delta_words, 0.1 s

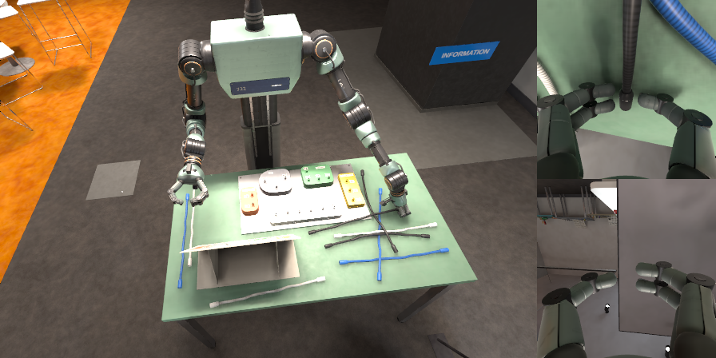R -297 783 522, 2 9 -100, 100 7 3, 23, tips 0 -21 129, 12 19 131, -12 19 131. L 565 1184 734, 34 94 -2, -25 11 96, 27, tips 0 23 130, 12 -22 131, -12 -22 131. Base. Camera 1188, -3 78 62, 100 4 0

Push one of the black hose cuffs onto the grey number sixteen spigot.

R right 0 tipaway 0 open 1t500500500i500500500m500500500 L right 0 close 6t500496500i500504500m500504500 B500500500
